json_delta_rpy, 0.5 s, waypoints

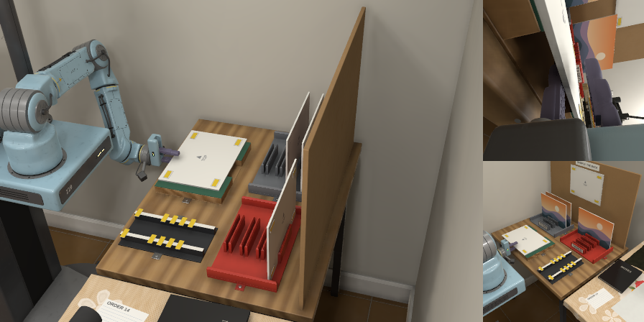R 359 288 27, 100 0 0, 0 0 100, 20. Base. Camera 1089 -1114 1181, -27 75 -60, 95 31 -4

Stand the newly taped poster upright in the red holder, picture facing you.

{"arm": {"position": {"x": 0.1, "y": -0.6, "z": 0.0}, "grip": 0.00}}
